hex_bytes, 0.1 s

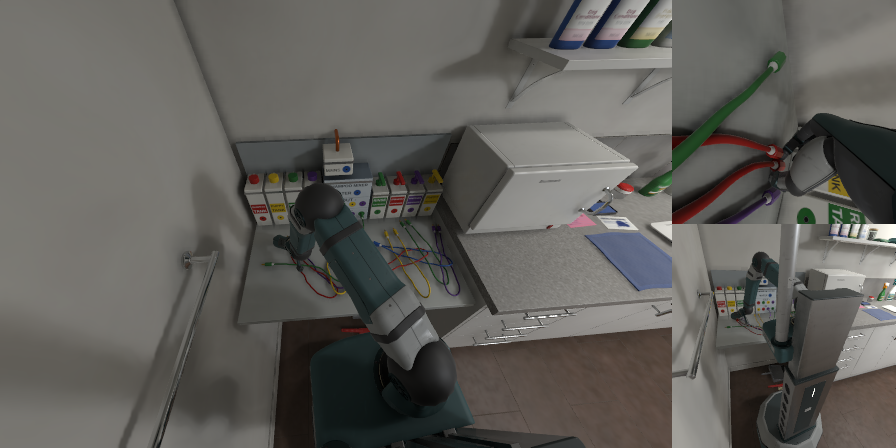R -210 799 592, 12 72 69, -98 -4 20, 8, tips 13 30 124, 15 64 125, 6 43 73. Base. Head -10 49. Camera 1661, 0 76 65, 100 0 0

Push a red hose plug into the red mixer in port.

800800800800800800FFF7F67988227EF85C827800801813800800800800800
